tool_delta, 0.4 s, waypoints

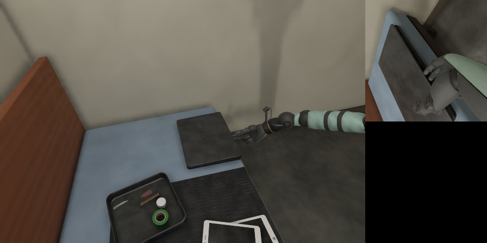R 200 772 777, -98 7 -17, -2 86 50, 63, tips 15 8 125, 24 90 125, 5 83 124, -11 40 66, -27 38 60. Base. Camera 828, -6 65 76, 100 9 0

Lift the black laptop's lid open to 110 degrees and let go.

R491497504500503465496t500500500i499488500m500505502r500500500l500500500 B500500500
